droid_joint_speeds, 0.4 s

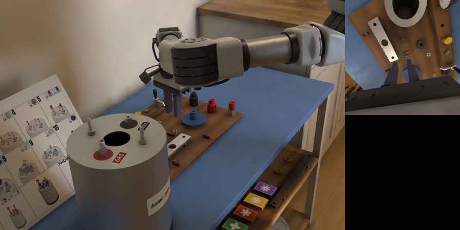R joints -46 92 103 109 93 77 50, 704 -59 105, -1 1 -100, 92 -39 -1, 24. Torso joints 628. Base. Camera 215 1001 776, 36 -78 -51, -92 -39 -5

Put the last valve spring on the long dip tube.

[0.12, -0.13, 0.15, -0.10, 0.15, -0.11, -0.06, 0.78, 0.000, 0.000, 0.000, 0.000]
